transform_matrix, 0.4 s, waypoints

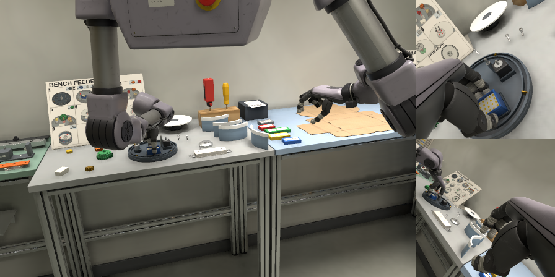R 430 -220 178, 25 51 -83, 37 74 56, 40, tips 15 19 124, 23 74 126, 5 75 125, -11 40 66, -27 38 60. L 402 334 38, 0 0 -100, -87 -50 0, 29, tips 15 -25 124, 22 -69 125, 5 -69 125, -12 -43 56, -28 -40 51. Base. Camera -702 -228 503, 90 28 -34, 28 -96 -6
right matrix: -0.897 0.365 0.248 0.430 0.441 0.741 0.506 -0.220 0.002 0.564 -0.826 0.178; gripper: 0.040; thumb: 0.015 0.019 0.124; index: 0.023 0.074 0.126; middle: 0.005 0.075 0.125; ring: -0.011 0.040 0.066; little: -0.027 0.038 0.060
left matrix: 0.498 -0.867 0.003 0.402 -0.867 -0.498 0.001 0.334 0.001 -0.003 -1.000 0.038; gripper: 0.029; thumb: 0.015 -0.025 0.124; index: 0.022 -0.069 0.125; middle: 0.005 -0.069 0.125; ring: -0.012 -0.043 0.056; little: -0.028 -0.040 0.051
base: 0.000 0.000 0.000

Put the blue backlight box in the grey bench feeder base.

right matrix: -0.897 0.366 0.247 0.430 0.441 0.740 0.507 -0.220 0.002 0.564 -0.826 0.178; gripper: 0.042; thumb: 0.015 0.018 0.125; index: 0.023 0.075 0.126; little: -0.027 0.038 0.059
left matrix: 0.498 -0.867 0.000 0.403 -0.867 -0.498 0.000 0.334 0.000 0.000 -1.000 0.037; gripper: 0.038; thumb: 0.015 -0.019 0.124; index: 0.023 -0.074 0.125; middle: 0.005 -0.075 0.125; little: -0.028 -0.040 0.050
